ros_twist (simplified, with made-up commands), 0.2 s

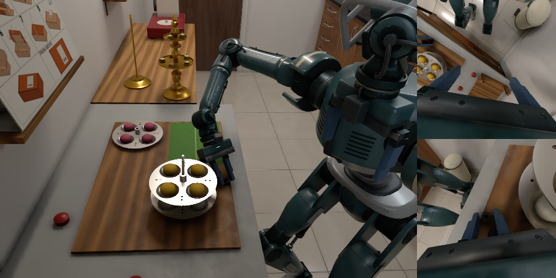R 337 -197 29, -9 67 -74, 99 13 0, 31. L 309 170 391, 0 0 -100, 0 100 0, 110. Base. Camera 740 453 729, -37 -72 -58, -90 44 3

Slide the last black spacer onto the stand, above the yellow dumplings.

right_twist: {linear: {x: 0.000, y: 0.000, z: 0.000}, angular: {x: 0.00, y: 0.00, z: 0.00}}
right_gripper: {position: 0.002}
left_twist: {linear: {x: 0.000, y: 0.000, z: 0.000}, angular: {x: 0.00, y: 0.00, z: 0.00}}
left_gripper: {position: 0.110}
cmd_vel: {linear: {x: 0.000, y: 0.000}, angular: {z: 0.00}}
